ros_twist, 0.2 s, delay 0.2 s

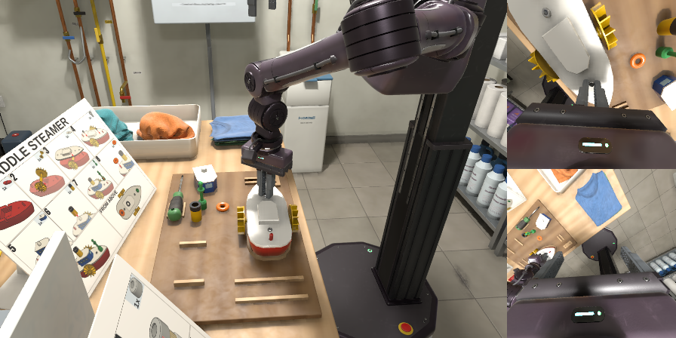R 396 -152 437, 0 0 -100, -53 -85 0, 110. L 417 211 81, 0 0 -100, 81 -58 0, 10. Base. Camera 498 950 615, -6 -84 -53, -100 7 0

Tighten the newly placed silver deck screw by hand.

right_twist: {linear: {x: 0.000, y: 0.000, z: 0.000}, angular: {x: 0.00, y: 0.00, z: 0.00}}
right_gripper: {position: 0.110}
left_twist: {linear: {x: 0.000, y: 0.000, z: 0.000}, angular: {x: 0.00, y: -0.01, z: -0.01}}
left_gripper: {position: 0.025}
cmd_vel: {linear: {x: 0.000, y: 0.000}, angular: {z: 0.00}}
